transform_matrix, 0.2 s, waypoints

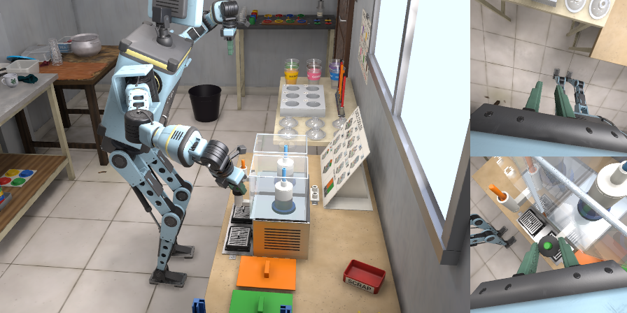R 480 -618 235, 27 43 -86, 85 -53 0, 38. L 333 318 419, 0 0 -100, 0 -100 0, 25. Base. Camera 666 -1913 1109, -13 86 -50, 99 13 -3
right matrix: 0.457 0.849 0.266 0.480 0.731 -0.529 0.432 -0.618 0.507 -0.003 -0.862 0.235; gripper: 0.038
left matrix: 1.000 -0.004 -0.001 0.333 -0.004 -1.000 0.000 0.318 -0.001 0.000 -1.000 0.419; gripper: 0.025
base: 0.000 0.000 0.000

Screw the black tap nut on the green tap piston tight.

right matrix: 0.678 0.618 0.398 0.478 0.532 -0.786 0.315 -0.618 0.507 -0.002 -0.862 0.234; gripper: 0.033
